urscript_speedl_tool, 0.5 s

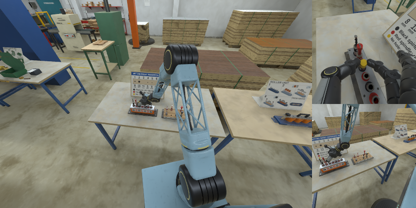R -172 755 780, -63 65 42, 52 -4 85, 14, tips 0 -21 175, 30 95 176, 0 16 177, -30 95 176. Camera 907, 0 71 71, 100 0 0

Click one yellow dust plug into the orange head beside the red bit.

speedl(in_tool([-0.010, -0.001, 0.009, 0.00, 0.00, 0.00]), a=5)
rq_move(254)
set_thumb([0.000, 0.000, 0.000])
set_index([0.000, 0.000, 0.000])
set_middle([0.000, 0.000, 0.000])
set_ring([0.000, 0.000, 0.000])
